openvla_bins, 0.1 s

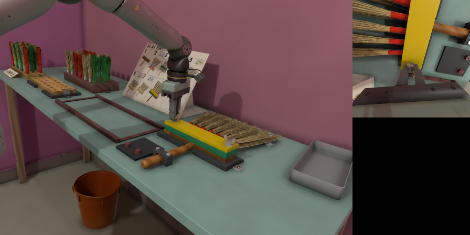R -7 -9 888, -8 94 34, -49 26 -83, 14. Camera 373, 8 -94 -34

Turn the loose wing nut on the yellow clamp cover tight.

128 128 128 125 159 140 1
